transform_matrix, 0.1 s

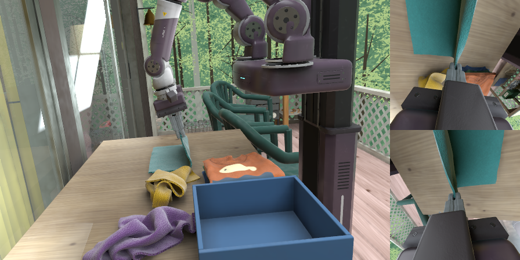R 353 -180 119, -23 1 -97, 97 0 -23, 4. L 354 50 121, -23 1 -97, -97 0 23, 4. Base. Camera 358 971 373, -5 -96 -26, -99 8 -8
right matrix: 0.000 0.974 -0.227 0.353 1.000 0.001 0.007 -0.180 0.007 -0.227 -0.974 0.119; gripper: 0.004
left matrix: 0.000 -0.973 -0.231 0.354 -1.000 -0.001 0.005 0.050 -0.005 0.231 -0.973 0.121; gripper: 0.004
base: 0.000 0.000 0.000

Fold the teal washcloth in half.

right matrix: 0.001 0.968 -0.250 0.368 1.000 0.000 0.003 -0.180 0.003 -0.250 -0.968 0.110; gripper: 0.000
left matrix: 0.000 -0.967 -0.255 0.369 -1.000 -0.001 0.002 0.050 -0.002 0.255 -0.967 0.111; gripper: 0.000
